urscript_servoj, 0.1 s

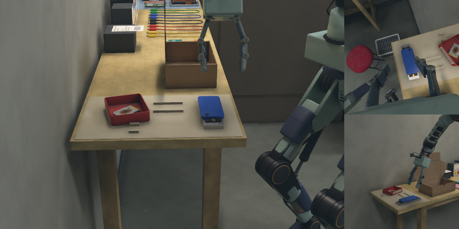R joints -33 31 -59 114 63 63 61, 508 6 129, 23 39 -89, 87 -50 0, 84. Torso joints 290. Camera 1170 873 524, -45 -77 -44, -86 51 -1
servoj([-0.5796, 0.5367, -1.0263, 1.9969, 1.0971, 1.1039, 1.0651])
rq_move(100)
set_torso([0.290])

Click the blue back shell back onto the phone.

halt
